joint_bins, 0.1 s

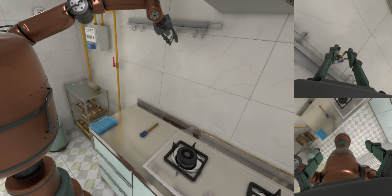R joints 156 51 -123 61 -31 115 -148, 412 -129 888, 0 0 -100, 0 -100 0, 138. L joints 120 21 -137 27 -63 56 87, 897 152 665, 74 34 -57, -64 61 -47, 35. Torso joints 556. Camera 338 -653 768, 39 78 -49, 91 -42 5

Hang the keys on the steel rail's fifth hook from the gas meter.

128 128 128 128 128 128 128 255 130 127 124 138 109 120 150 58 128
